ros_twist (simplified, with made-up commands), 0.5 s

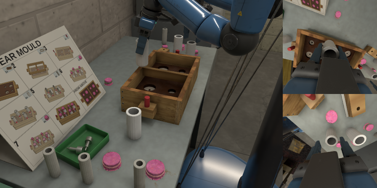R 312 -291 131, 0 1 -100, 88 -47 0, 65. L 439 74 200, 24 3 -97, 14 -99 0, 50. Base. Camera 128 869 555, 30 -77 -55, -93 -37 0

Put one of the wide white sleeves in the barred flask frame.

right_twist: {linear: {x: -0.004, y: -0.013, z: 0.000}, angular: {x: 0.00, y: -0.01, z: -0.05}}
right_gripper: {position: 0.065}
left_twist: {linear: {x: -0.078, y: 0.049, z: -0.119}, angular: {x: 0.00, y: -0.01, z: -0.24}}
left_gripper: {position: 0.045}
cmd_vel: {linear: {x: 0.000, y: 0.000}, angular: {z: 0.000}}
